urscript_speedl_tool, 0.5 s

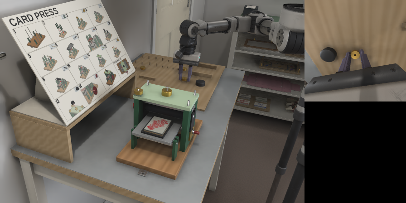R 166 527 1187, 0 100 0, -95 0 30, 28. Base. Camera 550, 2 48 88, 100 -4 0

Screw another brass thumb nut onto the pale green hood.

speedl(in_tool([0.003, 0.001, -0.031, 0.00, 0.00, -0.01]), a=5)
rq_move(228)
set_base([0.000, 0.000, 0.000])
